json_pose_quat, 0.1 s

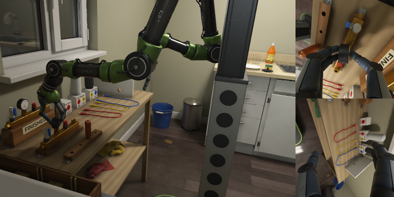R 351 -107 1048, 61 0 -80, 80 0 61, 126, tips 0 -75 146, 12 74 147, -12 74 147. L 574 258 912, -16 -4 -99, 95 27 -17, 22, tips 0 20 144, 12 -21 146, -12 -18 145. Base. Camera -87 1045 1377, 28 -90 -34, -95 -32 5
{"right": {"position": [0.351, -0.107, 1.048], "rotation": [0.225, 0.670, 0.670, 0.228], "gripper": 0.126, "thumb": [0.000, -0.075, 0.146], "index": [0.012, 0.074, 0.147], "middle": [-0.012, 0.074, 0.147]}, "left": {"position": [0.574, 0.258, 0.912], "rotation": [0.051, -0.600, -0.796, 0.066], "gripper": 0.022, "thumb": [0.000, 0.020, 0.144], "index": [0.012, -0.021, 0.146], "middle": [-0.012, -0.018, 0.145]}, "base": [0.000, 0.000, 0.000]}

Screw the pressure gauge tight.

{"right": {"position": [0.352, -0.107, 1.048]}, "left": {"position": [0.572, 0.258, 0.912], "rotation": [0.038, -0.444, -0.892, 0.074], "gripper": 0.041, "thumb": [0.000, 0.033, 0.145], "index": [0.012, -0.033, 0.147], "middle": [-0.012, -0.031, 0.146]}}
